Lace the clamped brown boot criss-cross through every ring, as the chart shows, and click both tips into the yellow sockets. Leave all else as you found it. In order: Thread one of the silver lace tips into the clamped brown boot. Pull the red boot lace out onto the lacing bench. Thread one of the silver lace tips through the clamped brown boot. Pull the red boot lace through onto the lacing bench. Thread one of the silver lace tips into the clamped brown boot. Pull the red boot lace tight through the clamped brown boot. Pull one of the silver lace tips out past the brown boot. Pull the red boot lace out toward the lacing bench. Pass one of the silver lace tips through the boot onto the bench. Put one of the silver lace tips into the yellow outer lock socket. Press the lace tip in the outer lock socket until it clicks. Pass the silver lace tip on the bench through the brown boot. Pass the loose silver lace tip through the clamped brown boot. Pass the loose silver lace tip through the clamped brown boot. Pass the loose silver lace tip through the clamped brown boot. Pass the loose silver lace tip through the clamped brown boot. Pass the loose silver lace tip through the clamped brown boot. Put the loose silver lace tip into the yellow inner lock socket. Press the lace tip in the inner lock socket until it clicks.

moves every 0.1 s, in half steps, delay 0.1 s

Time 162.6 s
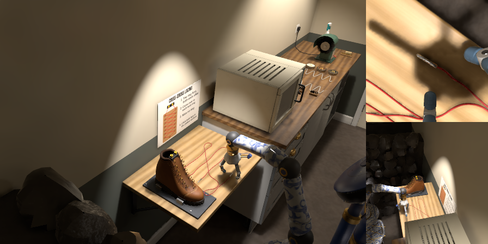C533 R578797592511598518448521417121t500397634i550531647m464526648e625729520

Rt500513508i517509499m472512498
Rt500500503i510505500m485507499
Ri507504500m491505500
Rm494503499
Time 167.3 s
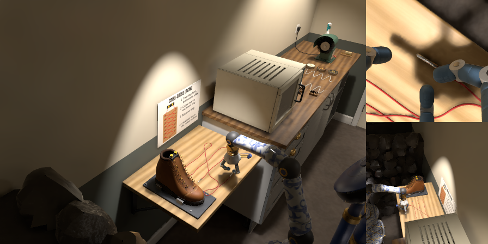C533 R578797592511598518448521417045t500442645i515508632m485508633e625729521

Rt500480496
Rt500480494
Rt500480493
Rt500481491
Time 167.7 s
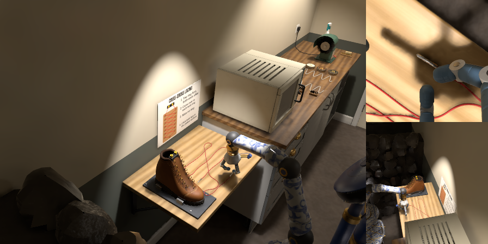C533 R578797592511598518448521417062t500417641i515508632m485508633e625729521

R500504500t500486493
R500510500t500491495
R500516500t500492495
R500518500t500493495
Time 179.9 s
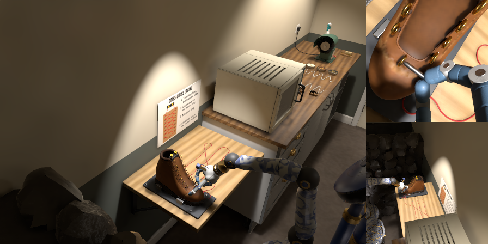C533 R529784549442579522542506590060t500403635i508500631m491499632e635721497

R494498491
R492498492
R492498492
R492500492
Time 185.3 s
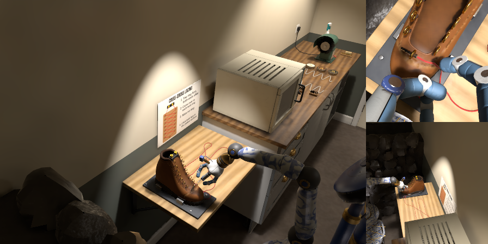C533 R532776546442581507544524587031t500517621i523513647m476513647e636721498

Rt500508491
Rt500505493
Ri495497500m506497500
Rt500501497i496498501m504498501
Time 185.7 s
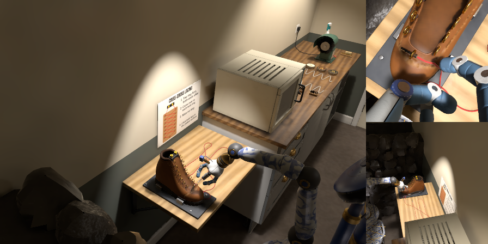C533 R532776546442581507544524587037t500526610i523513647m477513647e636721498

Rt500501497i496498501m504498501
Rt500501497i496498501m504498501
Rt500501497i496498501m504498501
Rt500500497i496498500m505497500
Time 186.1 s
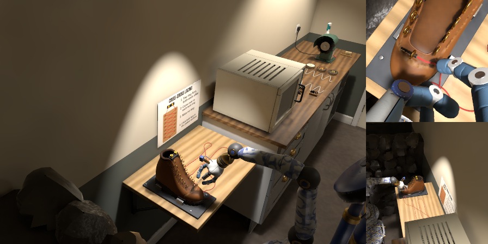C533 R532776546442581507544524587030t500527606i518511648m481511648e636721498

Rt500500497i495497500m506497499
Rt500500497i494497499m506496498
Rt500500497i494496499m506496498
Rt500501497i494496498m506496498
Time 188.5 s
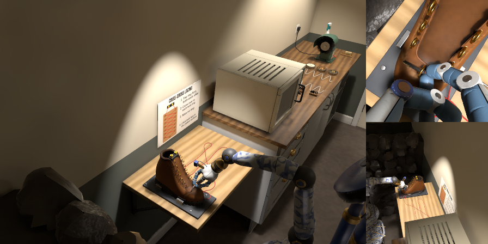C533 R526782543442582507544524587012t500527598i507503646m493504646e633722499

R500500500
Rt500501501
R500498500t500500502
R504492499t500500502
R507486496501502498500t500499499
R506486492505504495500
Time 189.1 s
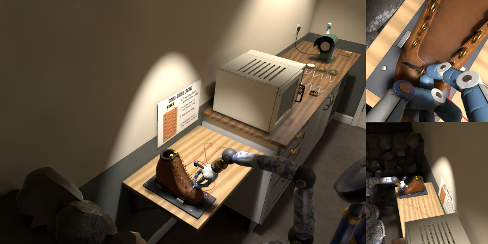C533 R526781543442582507544524587013t500528600i507503646m493504646e633722499

R502488491510508491500
R496492491519512483500
R491492490528518477500
R487492487536526471500t500500501
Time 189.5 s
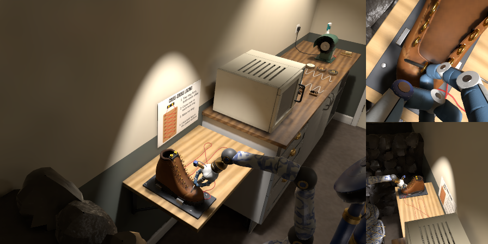C533 R527779541449584516550514586013t500527598i507503646m493504646e633721498

R486490485544530469500t500501501
R487492487545528473500t500501502
R489492490538524479500t500501502m502499499
R492494492527518485500
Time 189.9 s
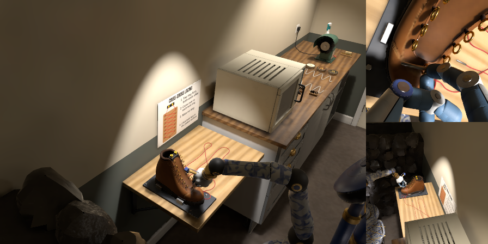C533 R525777539471584547564480574013t500528599i507503646m493504646e623724496

R495498495519510492500t500499498
R498500499509504496500t500499498m502500500
R500500500503502497500t500499498
hold
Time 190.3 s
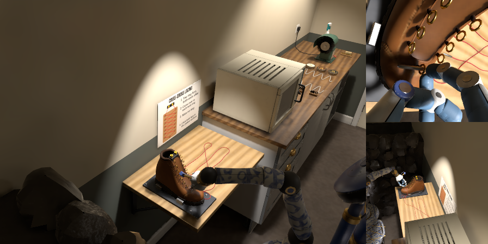C533 R524776539482577561568466565013t500527599i507503646m493503646e617726494

hold
Rt500500501i505504500m495503500
hold
Rt500501501i506504500m495504500
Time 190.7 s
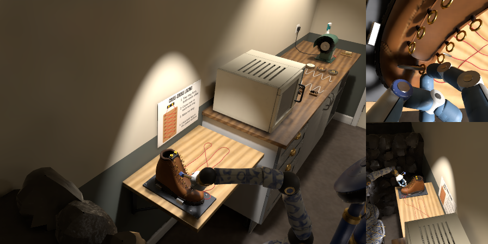C533 R524776539483577561568465564015t500527599i509505646m492504646e616726494

Rt500501502m496503501
hold
Rt500500499
Rt500499498
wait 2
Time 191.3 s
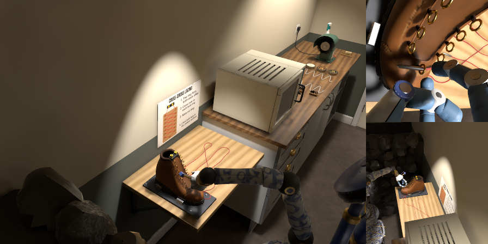C533 R524776539483577561568465564023t500528599i513508646m487508647e616726494

R500502498501496494500
R499506494499492488500
R496512491499484478500t500501501
R495516489499480469500t500501502
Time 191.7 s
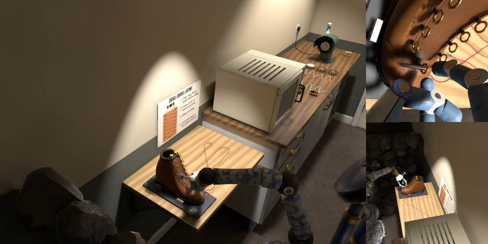C533 R524777538485579560563461567023t500527599i513508646m487508647e615726494

R494520491498482472500
R495520495498488482500t500501503
R496520501500494492500
R495518503
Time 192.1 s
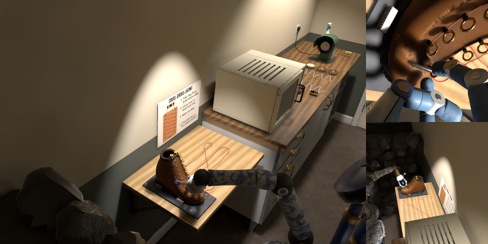C533 R523781537491581558548452574023t500528602i513508646m487508647e610729495

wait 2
R500500500
Rt500500499
hold
R500500502
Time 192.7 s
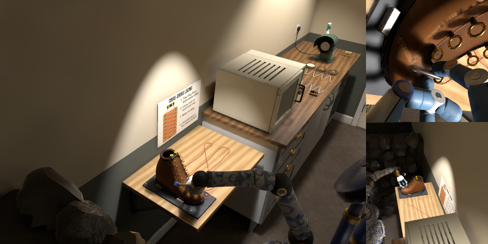C533 R523783537492581558548452574024t500529602i513508646m487508647e609729495

R501500504500502498500t500500501
R501500506
R501500506
Rm499500500
Rm498501500
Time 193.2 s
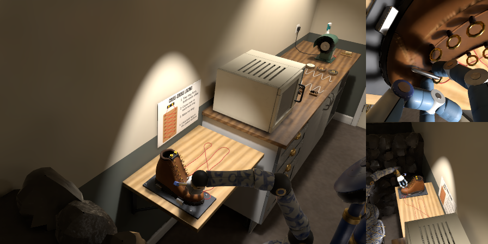C533 R523783538493581558548452573023t500529603i514508646m487507647e608730496

Rt500500499m498502500
Rm497503501
Ri495497500m500501501
Ri494498500m506498500
Rm505497500
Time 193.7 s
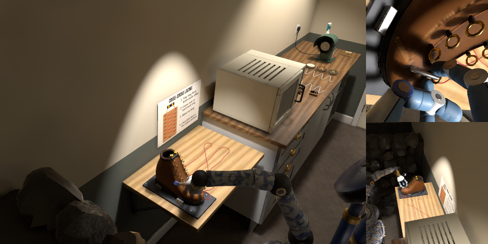C533 R523783538493581558548452573024t500529602i512506646m486509647e608730496

Ri494499500m505497500
Ri493500500m505496500
Ri493500500
Ri492500499m504496500
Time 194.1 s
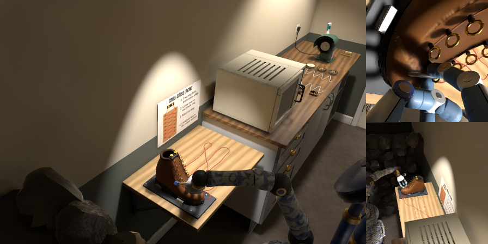C533 R523783538493581558548451573019t500529602i508504647m487508649e608730496

R499504502t500499498i492500497m506494498
Ri492501496
Rt500499499i495503497m506495498
Ri498506499m504496499
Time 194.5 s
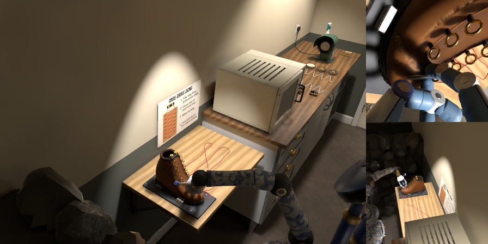C533 R523783538493581558548451573017t500528600i506503647m488507649e608730496

Rt500500501i500507499
Ri500507499
Rt500500498i499506499
Ri497504499
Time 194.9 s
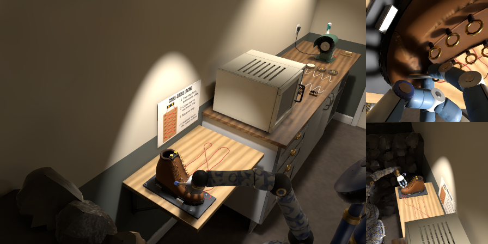C533 R523783537493581558548451573019t500528601i508506646m488508650e608730496

R499504504495498503500i495502500m503496499
R499504506490496509500i493500500
R501502506481496515500i494499500
R502502508474496518500i494498499
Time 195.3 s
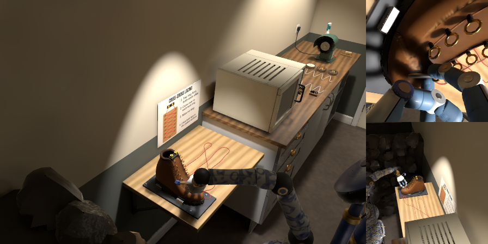C533 R523783537489583554548456576018t500528599i507505647m488508650e610729496

R502500508470494521500t500500501i494498498
R501500506470492521500t500500502m502497499
R501502504474494518500i494501497
R499502504481496515500i497504498
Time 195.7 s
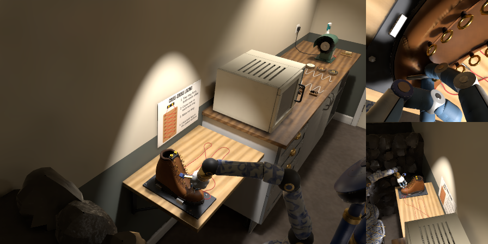C533 R524782538475590536549479585016t500528600i506502647m488508650e618726499

R499502504490498509500t500500498i500507499
R499504502i501509500
R499504502498500500500i501508500
Rm503497499
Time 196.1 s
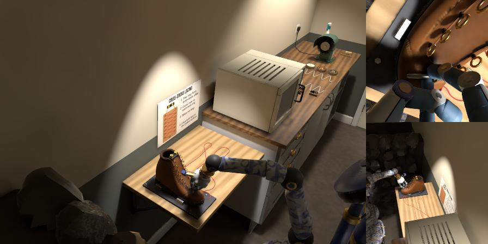C533 R523782538470591530549487586018t500528599i507505646m488507650e621725500

Ri500504501
Rt500500501i498501502
Ri495498500m502498499
Rt500500502i495497500
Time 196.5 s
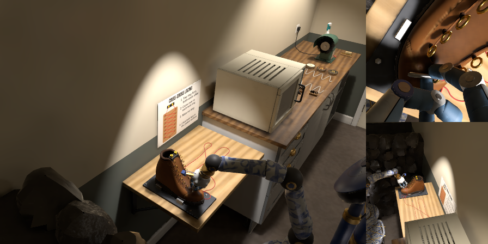C533 R523782538470591530549487586018t500528599i508506647m488506650e620725500

Rt500500502i495496499m502498499
hold
Rt500500499i495498498m502498499
Rt500499497i496500497
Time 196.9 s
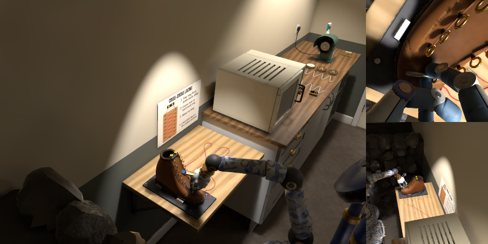C533 R523782538470591530549487586016t500528601i506502648m488505650e621725500

R500502498i500503499m502498499
R500500498t500500499i502506500
Ri502508500m502498499
R502500500
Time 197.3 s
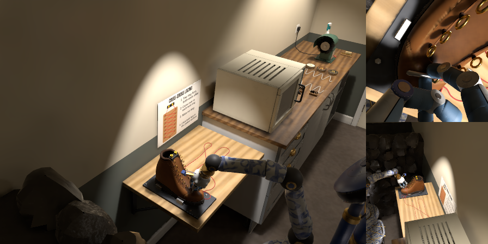C533 R523782538470591530549487586017t500527598i508505647m488504650e620725500

Rt500500501m502498499
Rt500500502i497502500m502498499
Ri495499500
Ri494498500
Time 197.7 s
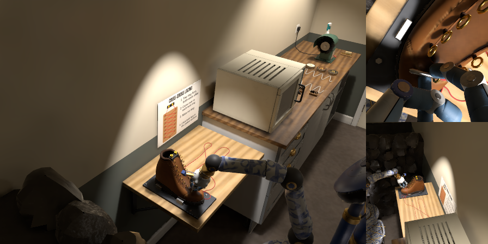C533 R523782537470591530549488586017t500527600i509506647m489502649e621725500

Rt500500499i495497500m502498499
R500500500498500499500t500500498i494496499
R498500500497500495500i493496497
R498502500493500489500i492497495m503498498
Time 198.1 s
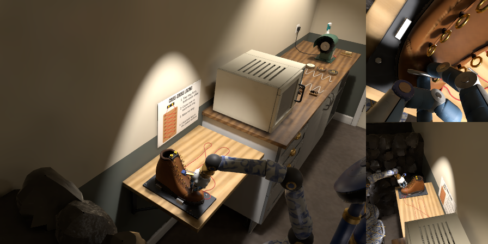C533 R523781538471591529549488586016t500528599i508503648m488501649e620725500

R496502501491500486500i495500497
R497500503489500486500i498504498m503498498
R496500501491500488500t500500501i499506499
R500500500494500491500
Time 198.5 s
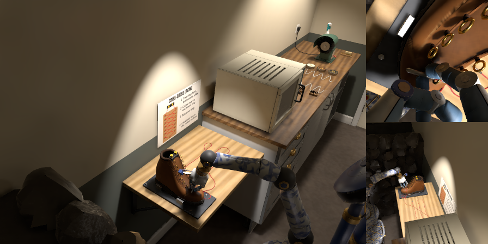C533 R523782538480595523548489587016t500528598i507503647m488500648e615727502

Rt500500502i499501500
Ri499498501m502499499
Rt500500499i499496501m502498499
Ri497496500
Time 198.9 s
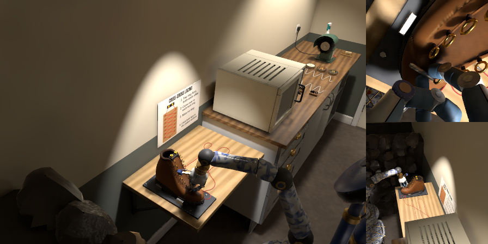C533 R523782538483596521547489588016t500528600i508505647m489499648e612729504

Ri497496498m506508498
Ri496497497m503509499
Ri497500498m502510500
Ri497503498m505508498
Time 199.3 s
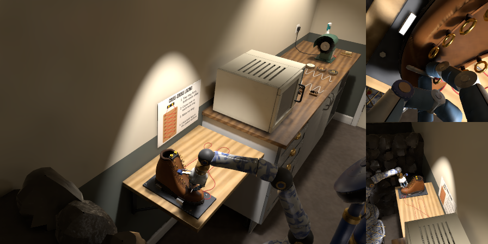C533 R523782538482596521547489587015t500528599i508502647m490504647e612729504

Rt500500501i497506498m508506497
Rt500500502i498507499m512502496
hold
Ri498498500m503493499
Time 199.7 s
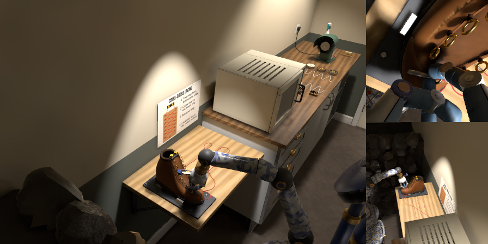C533 R523782537482596521547489588018t500528600i509506647m491509647e612729503

Rt500500498i495494499m503490498
Ri497494500m502488498
Ri495495499m504490497
Ri493498497m507494496
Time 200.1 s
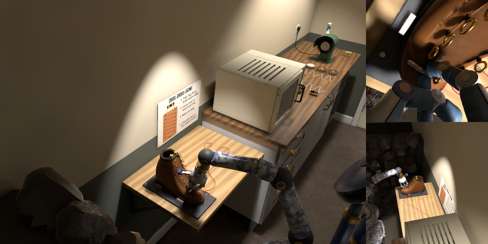C533 R523782538482596521547489587015t500528599i509501648m490500647e612729504

Ri491501496m510501496
Rt500500501i492506497m509506497
Ri494507498m506507498
Rt500500502i494508498m504509499
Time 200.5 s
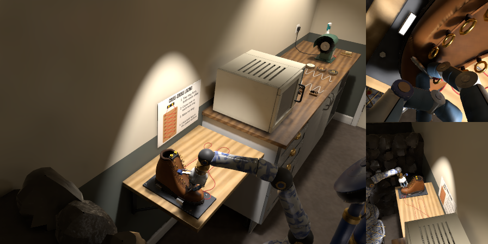C533 R523782538482596521547489587014t500528599i508505648m492500646e612729504

hold
R500500502i498497499m503501499
Rt500500498i495492495m507499497
Rm510498496
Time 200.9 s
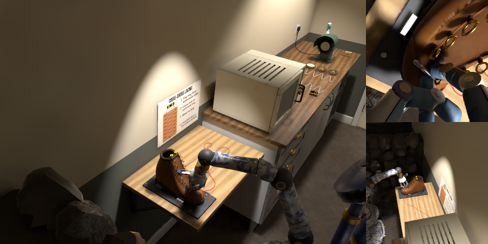C533 R523782537482596521547489588017t500528601i509507648m491504647e612729503

Rm512498495
Ri494496497m512499495
Ri494496496m513500494
Rt500500501m512501494
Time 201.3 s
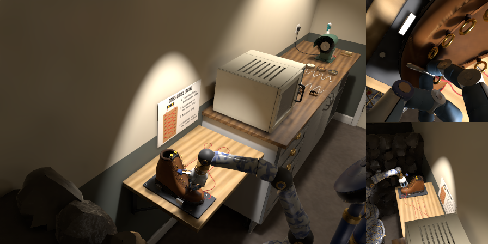C533 R523782538482596521547489587014t500528598i512502647m495502645e612729504

hold
hold
hold
R500496498
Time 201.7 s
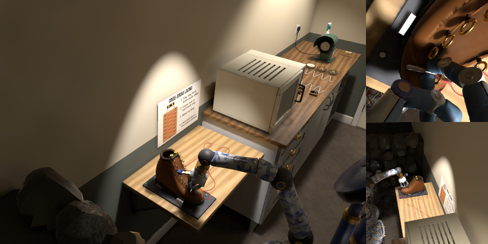C533 R523782538482596521547489587014t500528599i514500647m497503644e612729504

R499492496
R501482494
R503472495
R503472495
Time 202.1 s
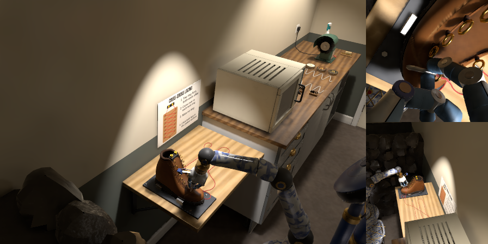C533 R523779537482596521547489587014t500528599i514500647m497503644e612729503

R501478498
hold
R500496498500502500500
R497500497499508504500
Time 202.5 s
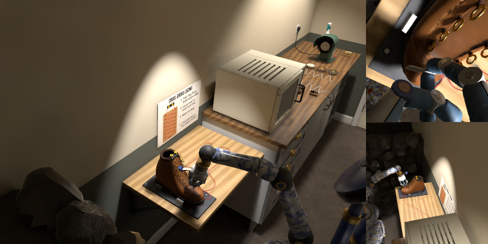C533 R523776536482596521547489587014t500528599i514500647m497503644e612729503

R492500494496516509500
R487500487493528516500
R479500480491540523500
R476502477491540523500
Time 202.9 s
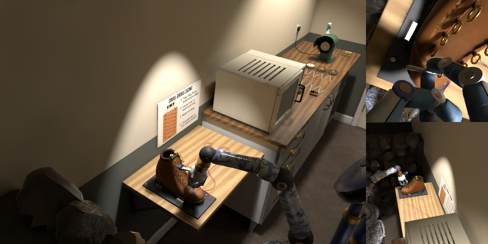C533 R521776534478595521561496580014t500528599i514500647m497503644e612728502

R472506478492534518500
R459514475498524509500
R444524470504516499500e441530501
R432532464510508489500
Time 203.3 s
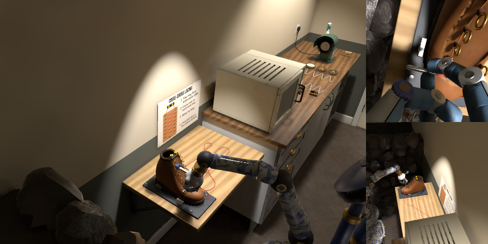C533 R514778529474594523577506564014t500528599i514500647m497503644e611729500

R431534467511506487500
R441528468510504489500
R456520479506500492500
R479510490504488491500
